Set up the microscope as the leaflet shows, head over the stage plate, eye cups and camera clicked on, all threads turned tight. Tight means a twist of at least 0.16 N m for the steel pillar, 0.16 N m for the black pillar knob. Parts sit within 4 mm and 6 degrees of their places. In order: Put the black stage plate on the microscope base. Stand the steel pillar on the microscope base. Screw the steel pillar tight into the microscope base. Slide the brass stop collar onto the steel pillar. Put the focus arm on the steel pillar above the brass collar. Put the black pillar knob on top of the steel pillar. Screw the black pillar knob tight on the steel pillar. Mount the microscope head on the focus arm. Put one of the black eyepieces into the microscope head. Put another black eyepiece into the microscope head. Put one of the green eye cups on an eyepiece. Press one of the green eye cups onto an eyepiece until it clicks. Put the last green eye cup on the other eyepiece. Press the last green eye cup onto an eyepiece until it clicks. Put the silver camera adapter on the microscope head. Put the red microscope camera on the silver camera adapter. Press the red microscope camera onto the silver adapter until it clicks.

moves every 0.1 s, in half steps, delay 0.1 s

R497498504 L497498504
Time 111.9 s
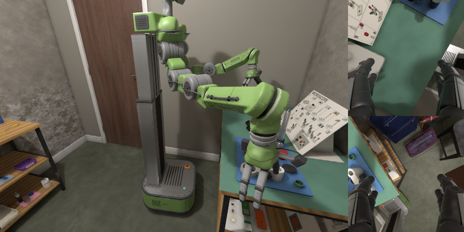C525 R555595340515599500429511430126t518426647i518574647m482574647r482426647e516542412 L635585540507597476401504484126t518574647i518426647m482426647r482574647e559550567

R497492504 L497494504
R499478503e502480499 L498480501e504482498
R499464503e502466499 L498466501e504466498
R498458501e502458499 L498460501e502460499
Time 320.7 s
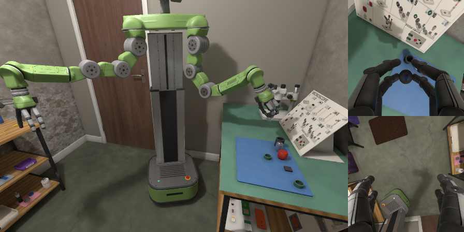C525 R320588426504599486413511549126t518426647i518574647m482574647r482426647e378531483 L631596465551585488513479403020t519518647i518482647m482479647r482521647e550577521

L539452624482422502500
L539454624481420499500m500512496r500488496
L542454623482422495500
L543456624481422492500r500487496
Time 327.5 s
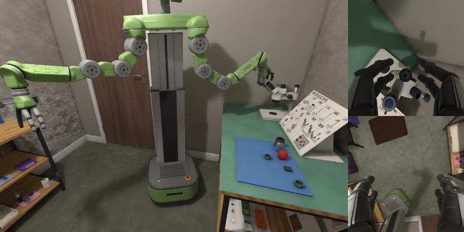C525 R320588426504599486413511549126t518426647i518574647m482574647r482426647e378531483 L676577575551577538571437532053t519535647i518466647m482465647r482535647e578570544

L465478427504510505500
L469492401504516508500
L472508381506524512500
L475516374509534516500
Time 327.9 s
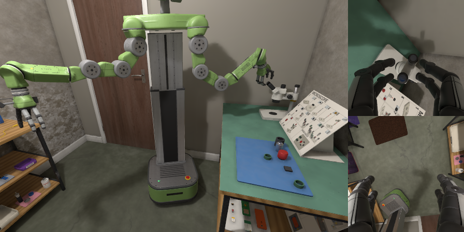C525 R320588426504599486413511549126t518426647i518574647m482574647r482426647e378531483 L668573561552577536574438526053t519535647i518466647m482465647r482535647e574570538

L476522372512542518500
L475526374515550517500
L471530376516556519500
L470532378518562520500
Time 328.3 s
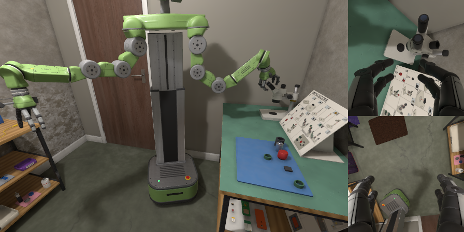C525 R320588426504599486413511549126t518426647i518574647m482574647r482426647e378531483 L663577535553580529584446498053t519535647i518466647m482465647r482535647e569571530

L467534378519566518500
L466536380519570515500
L462538382521572512500
L458540384520574509500
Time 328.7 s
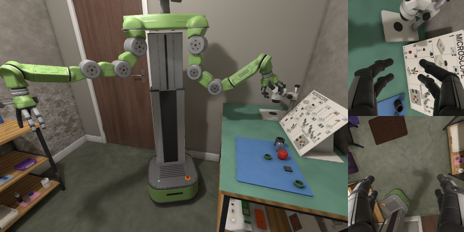C525 R320588426504599486413511549126t518426647i518574647m482574647r482426647e378531483 L656584509553583516579459453053t519535647i518466647m482465647r482535647e563573525

L454542386520576506500
L453542388519576504500
L449544387520574502500
L447546391520572499500
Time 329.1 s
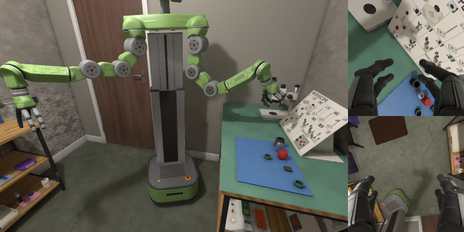C525 R320588426504599486413511549126t518426647i518574647m482574647r482426647e378531483 L646592484553585501544474414053t519535647i518466647m482465647r482535647e557575522

L443548393518568495500
L442550394517564492500
L440552396516558491500
L439554398513552492500
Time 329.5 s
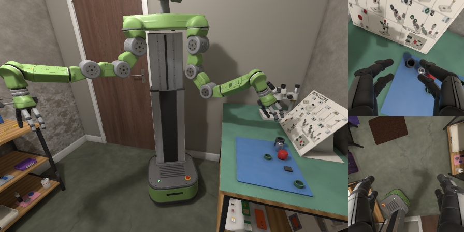C525 R320588426504599486413511549126t518426647i518574647m482574647r482426647e378531483 L634602461553584489498488401053t519535647i518466647m482465647r482535647e551577520

L438558399510544492500
L440562403507538493500
L447564415505528493500
L458562427502518497500
